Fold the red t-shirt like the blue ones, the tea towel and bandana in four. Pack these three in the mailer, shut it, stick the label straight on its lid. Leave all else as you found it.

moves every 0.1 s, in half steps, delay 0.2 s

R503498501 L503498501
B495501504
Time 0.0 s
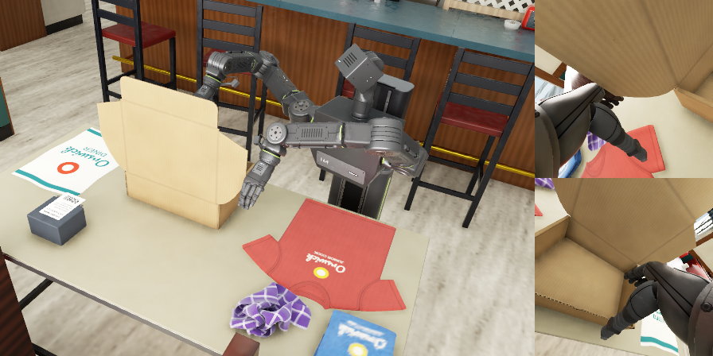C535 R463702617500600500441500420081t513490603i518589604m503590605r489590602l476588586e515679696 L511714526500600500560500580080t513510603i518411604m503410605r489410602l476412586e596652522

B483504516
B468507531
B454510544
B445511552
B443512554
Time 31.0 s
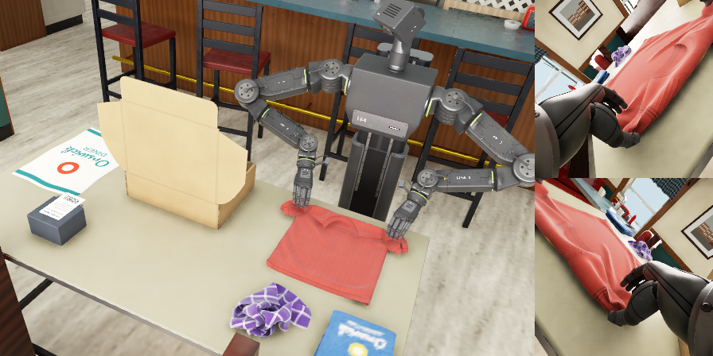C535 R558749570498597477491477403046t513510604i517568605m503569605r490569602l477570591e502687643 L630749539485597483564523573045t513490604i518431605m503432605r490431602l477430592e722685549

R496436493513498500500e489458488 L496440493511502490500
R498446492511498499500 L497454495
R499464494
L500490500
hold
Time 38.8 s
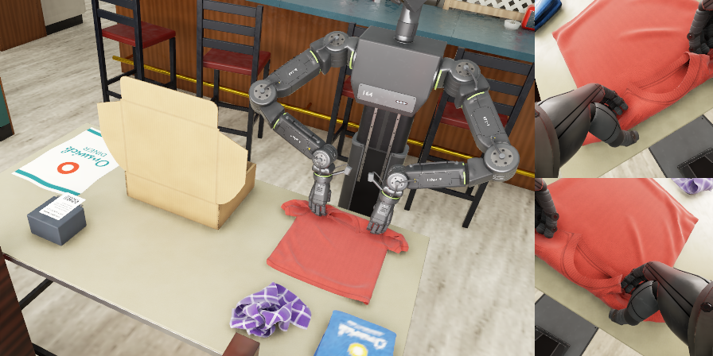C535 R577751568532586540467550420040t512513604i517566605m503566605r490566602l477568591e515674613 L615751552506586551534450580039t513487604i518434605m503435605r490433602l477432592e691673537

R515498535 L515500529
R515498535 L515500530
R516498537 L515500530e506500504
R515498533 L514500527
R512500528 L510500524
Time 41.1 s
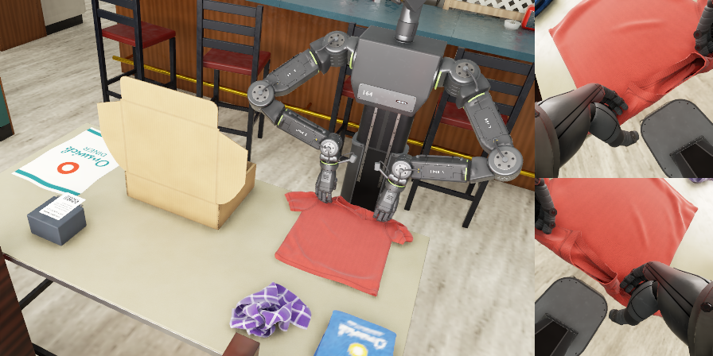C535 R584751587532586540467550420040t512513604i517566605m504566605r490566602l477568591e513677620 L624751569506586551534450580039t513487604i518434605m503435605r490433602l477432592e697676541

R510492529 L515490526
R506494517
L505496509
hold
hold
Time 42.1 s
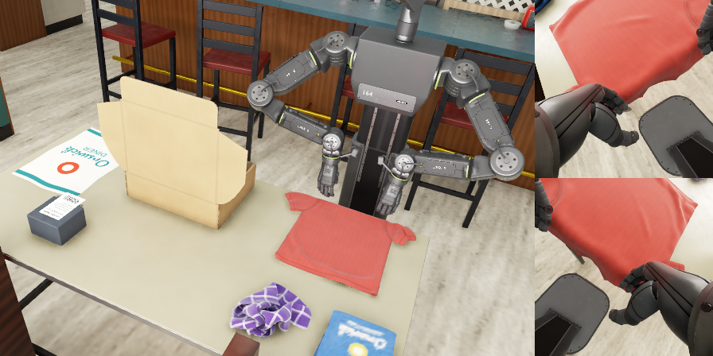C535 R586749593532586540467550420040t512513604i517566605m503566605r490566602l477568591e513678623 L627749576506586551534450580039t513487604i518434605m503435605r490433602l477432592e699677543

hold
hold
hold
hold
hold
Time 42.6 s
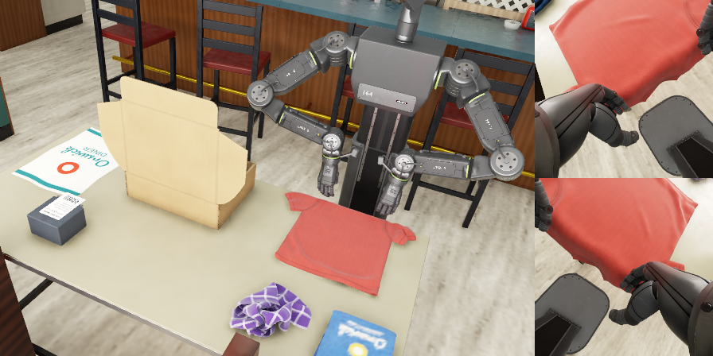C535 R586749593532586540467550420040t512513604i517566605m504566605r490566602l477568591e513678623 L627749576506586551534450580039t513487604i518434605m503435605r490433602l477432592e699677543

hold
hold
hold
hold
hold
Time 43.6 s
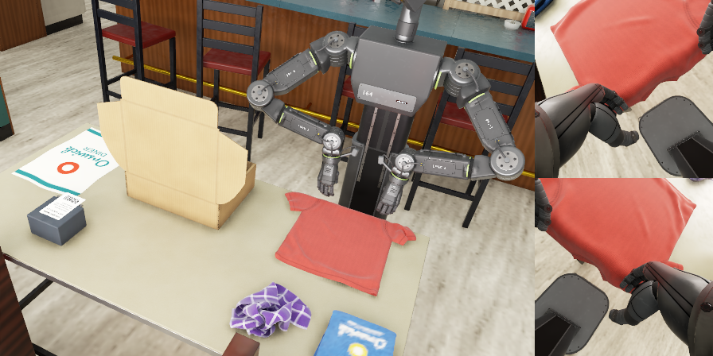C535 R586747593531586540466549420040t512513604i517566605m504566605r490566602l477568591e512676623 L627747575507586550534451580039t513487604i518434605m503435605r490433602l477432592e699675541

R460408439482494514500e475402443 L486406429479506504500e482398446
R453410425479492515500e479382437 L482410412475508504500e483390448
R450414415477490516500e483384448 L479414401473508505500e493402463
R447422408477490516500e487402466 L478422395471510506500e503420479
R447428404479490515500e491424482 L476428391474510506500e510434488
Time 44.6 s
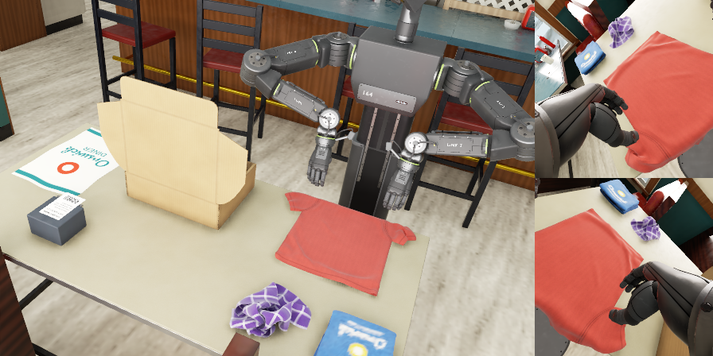C535 R567718561512598517468520407040t512513604i517566605m503566605r490566602l477568591e506645610 L619718539504598521545480587039t513487604i518434605m503435605r490433602l477432592e698647531

R446472386480492513500e509492482 L467472378476508506500e488492495
R452480392481492512500 L469480386479508506500e488496495
R455486404483494511500 L472486397482506505500
R466492425 L480492421487504505500
R476496449489498505500 L485496445490502503500
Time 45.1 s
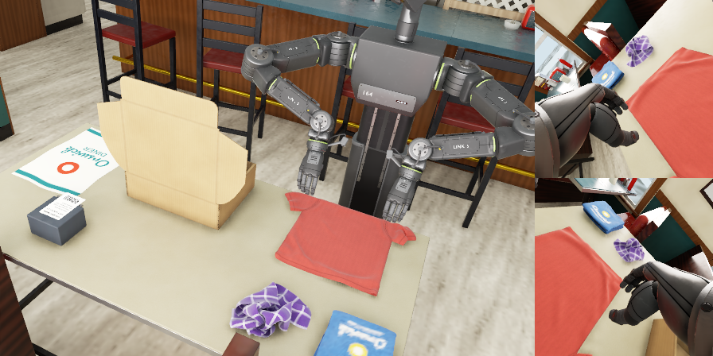C535 R557712540504600506472507404040t512513604i517566605m503566605r490566602l477568591e507642608 L613712516502600507550493586039t513487604i518434605m503435605r490433602l477432592e697644530

R488498472 L492498471
R496498488496498502500 L496500488
R499498498
L501500502498500501500
hold
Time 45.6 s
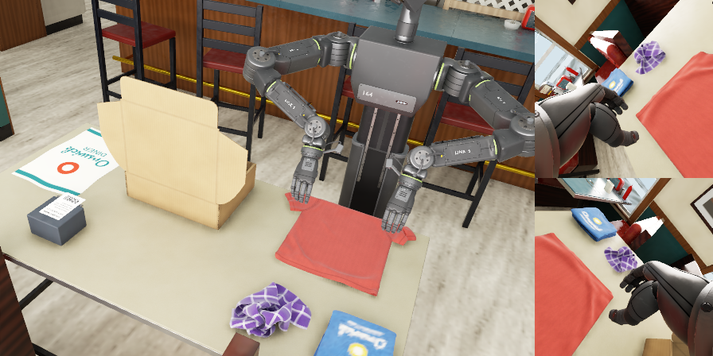C535 R552711529500600500474500403040t512513604i517566605m503566605r490566602l477568591e509643605 L610711504500600501551499586039t513487604i518434605m503435605r490433602l477432592e695644529

hold
hold
B504500500
B513502500
B526503501
B534505501
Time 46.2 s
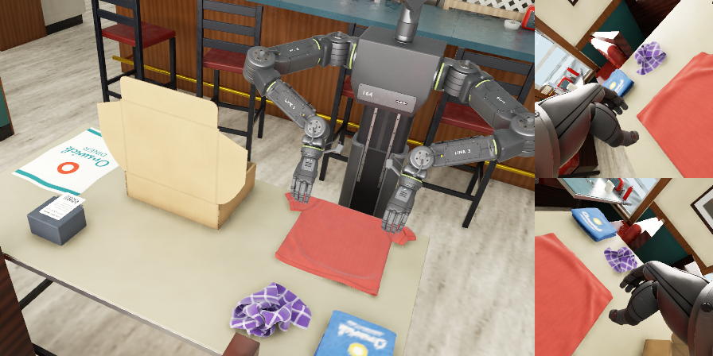C535 R552711528500600500474500403040t512513604i517566605m504566605r490566602l477568591e508643603 L609711503500600500551500586039t513487604i518434605m503435605r490433602l477432592e694645527

B535504501
B527504500
B515502500
hold
hold
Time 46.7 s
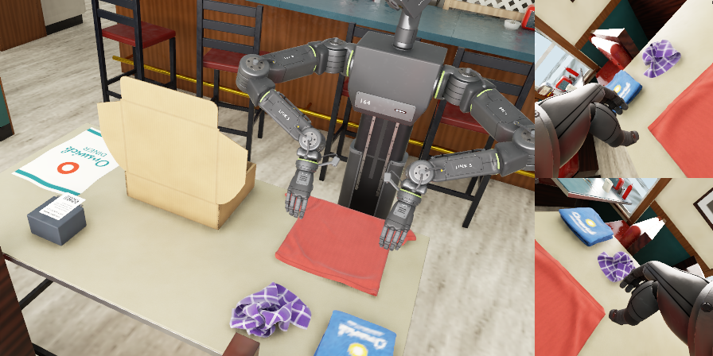C535 R547713512500600501475501403040t512513604i517566605m504566605r490566602l477568591e505643590 L605713487500600501551499586039t513487604i518434605m503435605r490433602l477432592e691645515

hold
hold
hold
hold
hold
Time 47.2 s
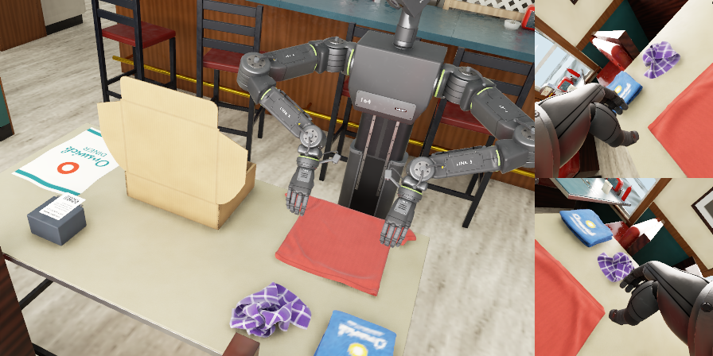C535 R548711513500600500475500403040t512513604i517566605m504566605r490566602l477568591e505643589 L605711489500600500551500586039t513487604i518434605m503435605r490433602l477432592e691645514

hold
hold
hold
hold
hold
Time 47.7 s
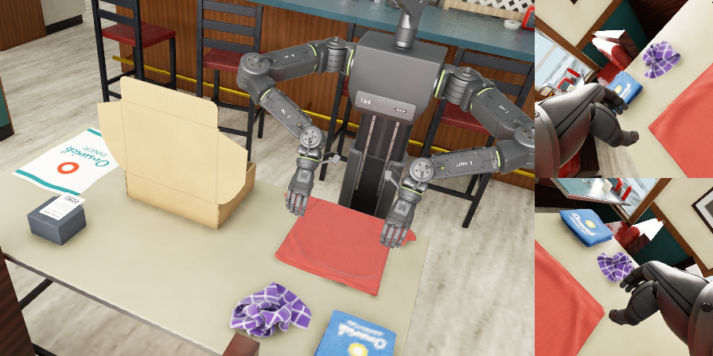C535 R548711513500600500475500403040t512513604i517566605m504566605r490566602l477568591e504643589 L606711489500600500551500586039t513487604i518434605m503435605r490433602l477432592e691645514

hold
R502500504 L502500504
R501510502e501512497 L502510504e497512499
R501524502e501526497 L501524502e497526499
R501542502e502544499 L500542500e497544499
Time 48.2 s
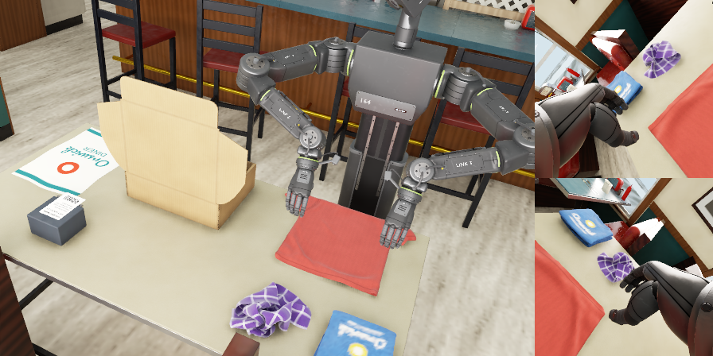C535 R548712513500600500475500403040t512513604i517566605m504566605r490566602l477568591e505643589 L606712488500600500551500586039t513487604i518434605m503435605r490433602l477432592e691645514

R501556502e502554499 L500556500e496554500
R499556503e502554499 L501556502e496554500
R501554502e501552497 L501554502e497552499
R501554502e501554497 L502552504e497554499
R501554502e501556497 L502554504e497556499
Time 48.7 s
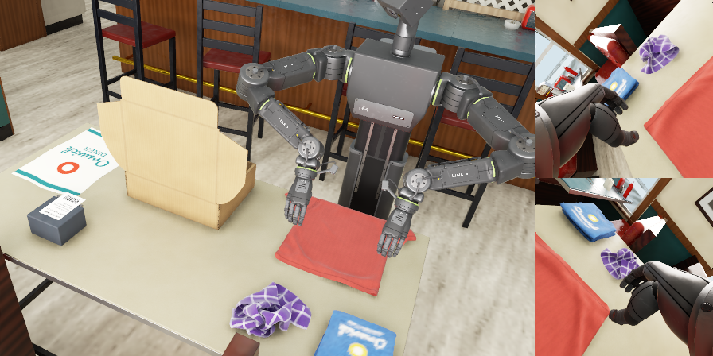C535 R548721513500600500475501403040t512513604i517566605m504566605r490566602l477568591e505650589 L605721488500600500551500586039t513487604i518434605m503435605r490433602l477432592e690652514

R501558502e502560499 L501558502e497560499
R501550502e500554500 L501552502e497554499
R499552503e502554499 L499552503e497554499
R499548503e502550499 L499548503e497550499
R501544502e502546499 L501542502e497546499
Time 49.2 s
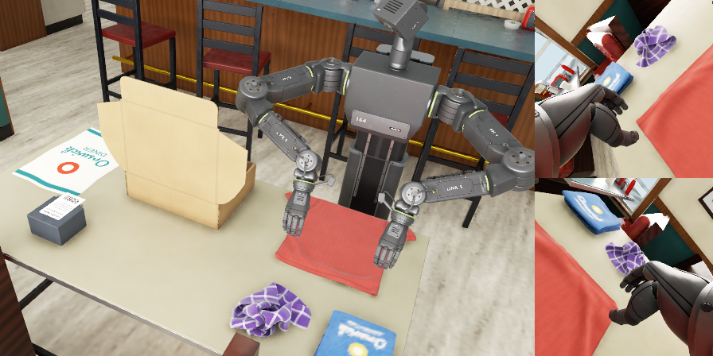C535 R548732513500600500475500403040t512513604i517566605m504566605r490566602l477568591e505661589 L606732488500600500551500586039t513487604i518434605m503435605r490433602l477432592e690663514

R501540502e501542497 L501540502e497542499
R501542502e501546497 L501544502e499546498
R501548502e499552498 L501548502e499552498
R501544502e500552500 L501544502e502554499
R501534502e498538501 L501532502
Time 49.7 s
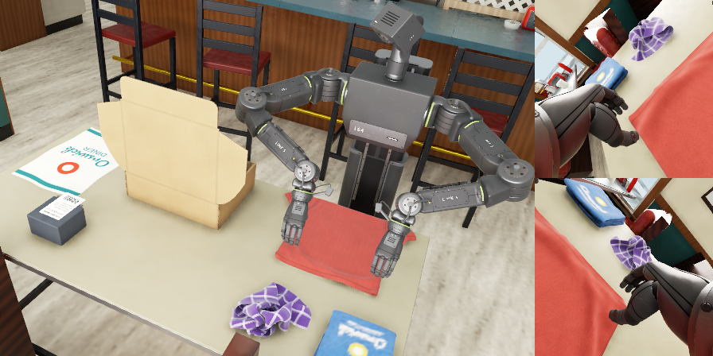C535 R548741513500600500475500403040t512513604i517566605m503566605r490566602l477568591e505671589 L605741488500600500551500586039t513487604i518434605m503435605r490433602l477432592e690672514

Re500526500
hold
hold
hold
hold
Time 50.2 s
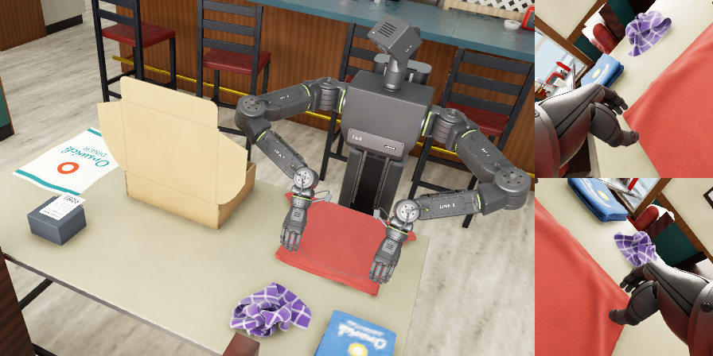C535 R548746513500600500475500403040t512513604i517566605m504566605r490566602l477568591e504678589 L606746488500600500551500586039t513487604i518434605m503435605r490433602l477432592e691680514

R496506502500502500500 L496506502500498500500
R492510502500504500500 L492512502
R487520502500508500500 L487520502500494500500
R485528501500510500500 L485526501500492500500
R487534500500510500500 L487534502500492500500
R489536501498510501500 L492536502500492500500
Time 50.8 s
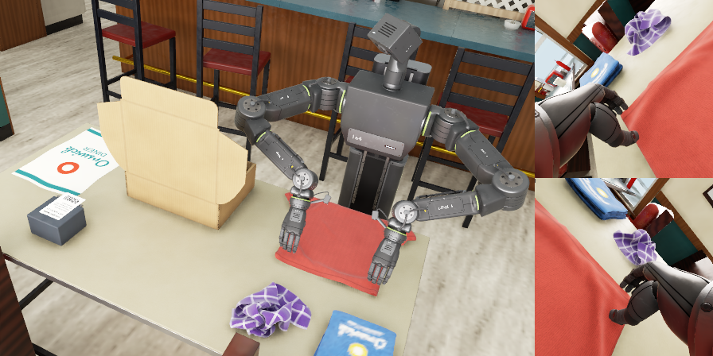C535 R547748513500600500473500404040t512513604i517566605m504566605r490566602l477568591e504679589 L605748488500600500550500586039t513487604i518434605m503435605r490433602l477432592e689681514

R495532503 L496532502
R498526501 L499526503
R501516502 L501516502
hold
hold
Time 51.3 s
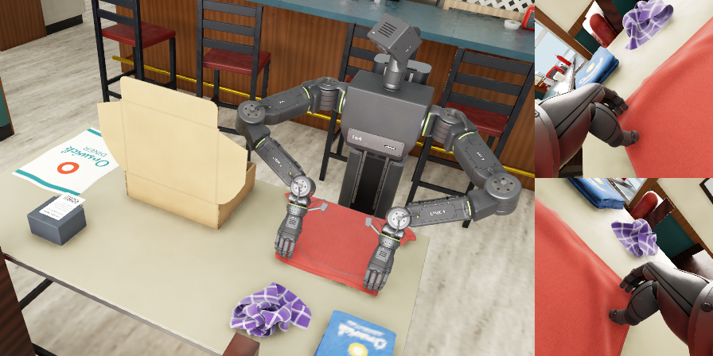C535 R545754513500600500467500405040t512513604i517566605m504566605r490566602l477568591e505683589 L603754488500600501546499589039t513487604i518434605m503435605r490433602l477432592e686685513

hold
Rt501500500m500500501
R500502500 L500502500
R495502494m500501501e504492491 L496502493m500499501
R491502487e507494487 L493502486t500501501
R484502477t500500501 L489502474
R480502470 L485502465
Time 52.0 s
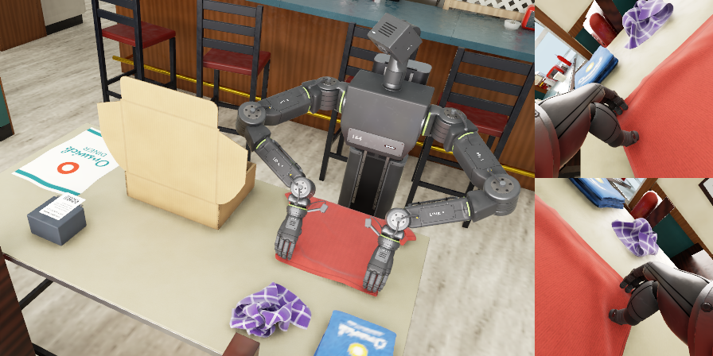C535 R545755513500600499467499406040t513513604i517565605m503565605r490566602l477568591e505683589 L603755488500600500546500589039t513487604i518435605m503435605r490433602l477432592e685686513

R478502466t500501501 L483502462e474492493
R476502465i501501500m500502501 L482502460t500499500
R475502464t500502500m500503501 L482502460m500498501
R475502464 L483502457t500498499i499499500
R476502463m499503501 L483502457
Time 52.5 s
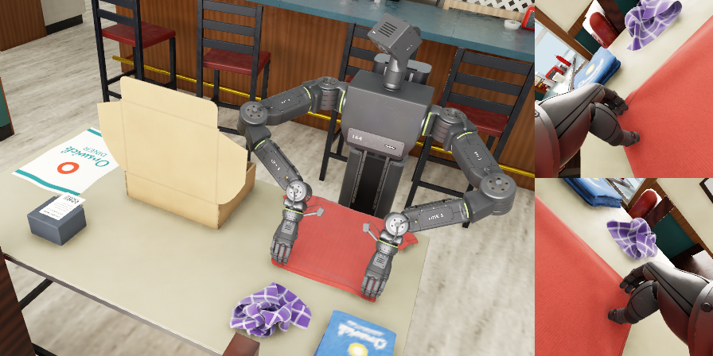C535 R540755506500600500467500406040t513512605i518565605m504565605r490566602l477568591e507682586 L599755481500600501546500589040t512488605i518435605m503435605r490433602l477432592e680684512

R477502467t500501499i500501501 L485502461m500497500
R481504472 L485502467
R485504479 L490502476
Ri499501500 Li500499501
Rt500499500m500503501 Lm500498501
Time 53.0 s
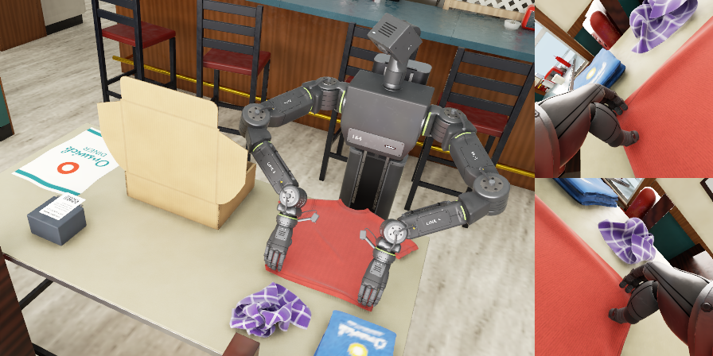C535 R536755500500600500467500406039t513514605i518566606m503565605r490566602l477568591e509683584 L596755474500600501546500589039t513487604i517435605m503435605r490433602l477432592e677685511

hold
Li501499500
hold
R499502503t500501500i500498499m500500501r500498500l500497500 Lt500499500i500503499m500501500r500502500l500501500
R499496503t500505500i500494500m500495500r500495500l500494500 L500496500t500496501i500506500m500505500r500505500l500504500
R499486503502498499500 L499486503500502500500t500496500m500505500
R497466508502492499500m500495499r500496500e493474504 L497466504500508500500t500496500m500505500r500505500l500504500
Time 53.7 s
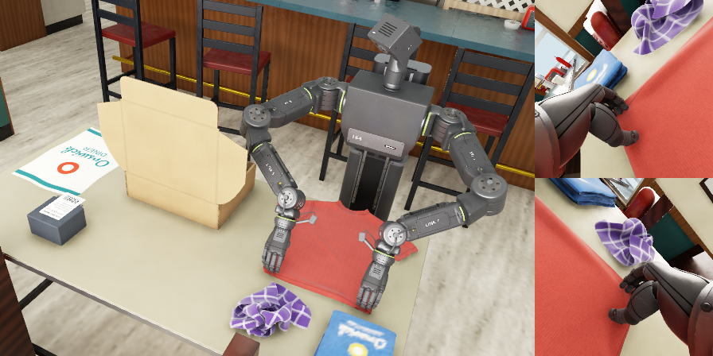C535 R535755498500600499467499406039t513514604i517565605m503565606r490565602l477566591e509683583 L595755472500600500546500589039t513486604i518435605m503434605r490434602l477433592e676685511

R497444513500486500500t500512498i500494499m500496499r500494500l500495500 L494444505500514500500t500495499i500503499m500502499r500506500l500506500
R497436524500476500500t502527491i500486495m500492497r500493500l500495500 L487438509500522500500t502478494i499512497m500506498r500507500l500507500
R498440535500468500500t499500501i500501500m500500501r500499500l500501500 L476446514500528500500t503466486i499519494m500509497l500506500
R499452550500460500500t499492502i500504501m500502501r500502500 L462462517500532500500t500503501i500499501m500499501r500499500l500499500e482476496
R501460564500458500500r500504500 L448470522500532500500i501491502m500497501r500496500l500496500e466480495
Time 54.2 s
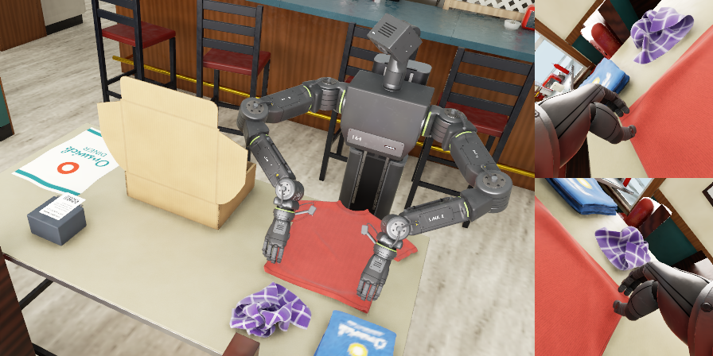C535 R535747500500600500475500403009t514533601i517552603m503556604r490557602l476558591e507678585 L594747473500600500553500585015t514472602i517446604m503442604r490443603l477441592e677681511

R505464580500456500500 L437476525500532500500m500496502l500496500e460484496
R507468593502456499500i500501500 L428478530500532500500t499510502e446490496
R509474601502456499500 L421482534500534500500e443494498
R511476606502456499500 L415482536500534500500e435496500
R513482610502456499500 L414486537500534500500e427500501
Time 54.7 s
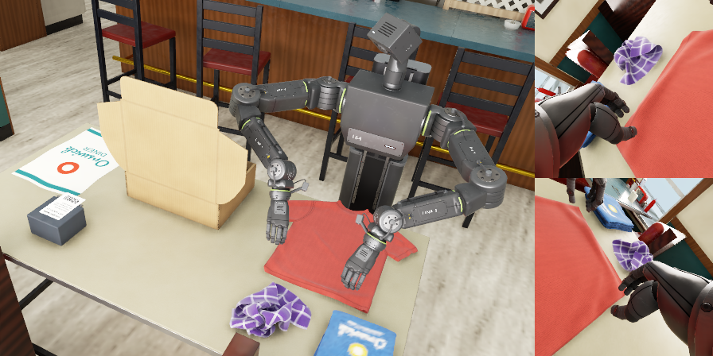C535 R535739514499600499504499400028t512520604i517559605m503560605r490560602l476562591e499672598 L583742477500600500571500571026t513480604i518441605m503441605r490440603l477439592e672677510

R513484610502456499500 L412488538499532503500e426500504
R512488608502456499500 L414492537499532503500e425508507
R512492604502456499500 L415494536499532503500e427510510
R512496599502456499500 L417498535500532500500
R511502596502456499500 L419500535500530500500
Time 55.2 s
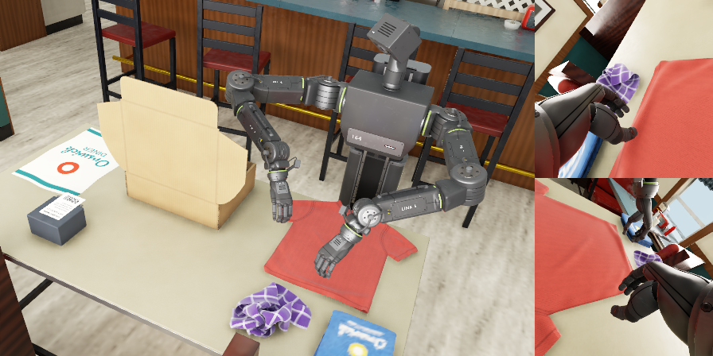C535 R537736537499600499536500407028t512519604i517560605m503560605r490560602l476562591e494669621 L563740485500600500586500551027t513481604i518441605m503441605r490440603l477439592e655677511

R510510594502456499500 L419504535500530500500
R508516595502456499500 L417508535499528503500
R507524593502456499500 L417512535499528503500
R506530591502456499500 L417518535499528503500
R507536584502456499500 L424522532498530501500
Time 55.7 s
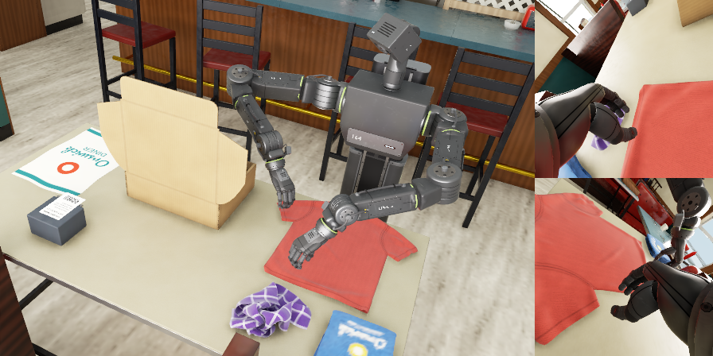C535 R538738556500600499562500422028t512519604i517560605m503560605r490560602l476562591e494672638 L546741491501600500595499532027t513481604i518441605m503441605r490440603l477439592e640681515

R509542574502456499500 L432526530498528501500
R509548558502462499500 L449534524498524501500
R511554544502470499500 L463542519499518503500
R509550527 L479544511501512502500
R508540516 L490538507
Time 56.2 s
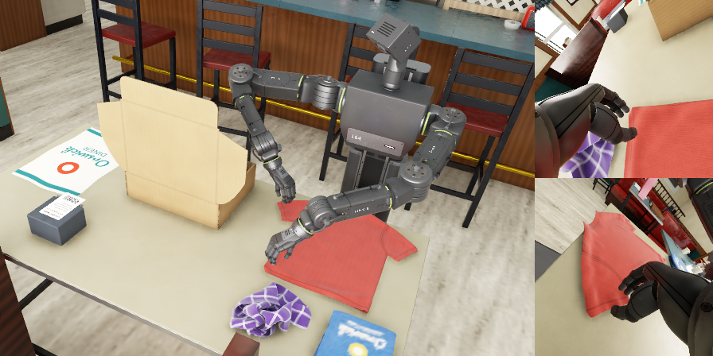C535 R539746570500600500581499442028t512519604i517560605m503560605r490560602l476562591e495675646 L533747497500600500599500514027t513481604i518441605m503441605r490440603l477439592e624689525

R505526509 L497524504
L502514504498500501500
hold
hold
hold
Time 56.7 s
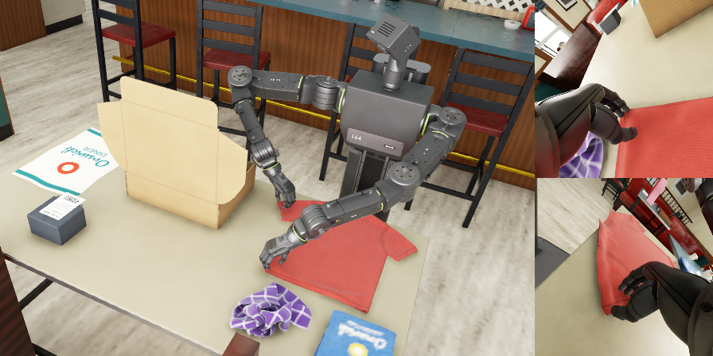C535 R540752572501600500583500445028t512519604i517560605m503560605r490560602l476562591e495676644 L531752497500600500599500511027t513481604i518441605m503441605r490440603l477439592e620692529

hold
hold
R504498498
L505496502
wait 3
R503502501 L502500504
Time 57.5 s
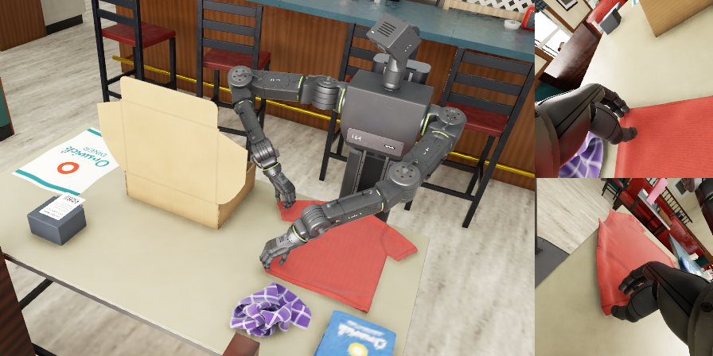C535 R540752571501600500583500445028t512519604i517560605m503560605r490560602l476562591e495676644 L531752497500600500599500512027t513481604i518441605m503441605r490440603l477439592e621692528

R501504502 L500504504
R501510502 L498510505
R499514503 L498514505
R502516504 L499516503
R502514504 L499514503
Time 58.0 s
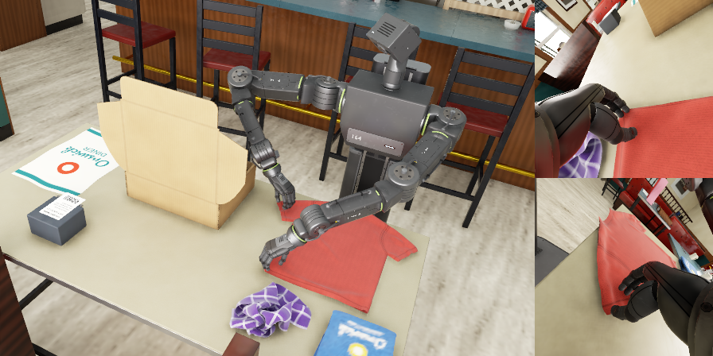C535 R540753571501600500583500445028t512519604i517560605m503560605r490560602l476562591e495676644 L531753498500600500599500512027t513481604i518441605m503441605r490440603l477439592e620692529

hold
R503504501
L505502502
Rt501499500 Li499499500m500498500
Lm500498501
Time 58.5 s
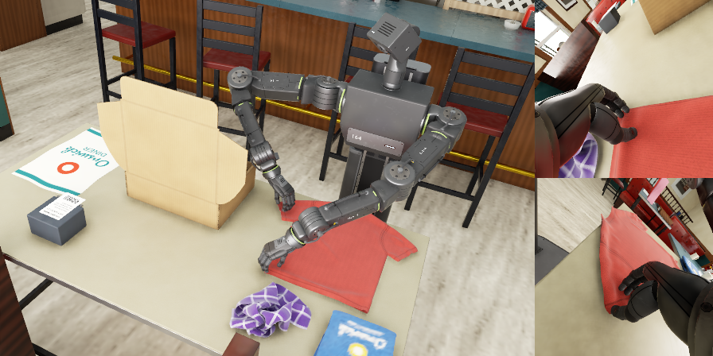C535 R540755572501600500583500445028t512519604i517559605m503560605r490560602l476562591e495676643 L530755498500600500599500512026t513481604i518441605m503442605r490440603l477439592e618694532

Lt500499500
R502502499t501505500i500496500m500495500r500495500l500495500 L505502502t500495500i500504500m500503501r500506500l500505500
R505502497 L508502503m500504500
R507502496i500495500r500495500l500494500 L513502503t500495500m500504500r500506500
R509502495t500504500i500495500m500495500r500495500l501495500 L513502503t500495500i500504500m500504500r500506499l500505500
R509502495t500504500i500496500m500496500r500495500l501495500 L513502503i500504500m500504500r500506500l500505500
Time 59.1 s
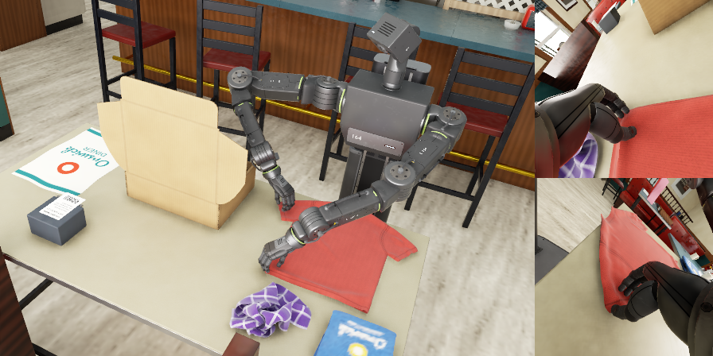C535 R540755572501600500583500445023t512522604i517557605m503556605r490557602l476559591e495676642 L530755498499600500599501512022t513478604i517444605m503444605r490444603l477442592e618694531

R509502495i500495500m500496500r500495500l500495500 L513502503t500496500i500504500r500506500l500506500
R507502496t500504500i500495500m500496500r500495500l500496500 Lt500496500i500504500m500503501r500505500l500506500
R507502496t500504500i500496500m500496500r500495500l500496500 L512502501t500496500i500504500m500503501r500506500l500506500
R508502498t500504500i500495500m500496500r500495500l500495500 L510502502t500496500i500504500m500503501r500506500l500506500
R508502498t500505500i500495500m500496500r500494500 L512502501t500496500i500504500m500504500r500505500l500506500
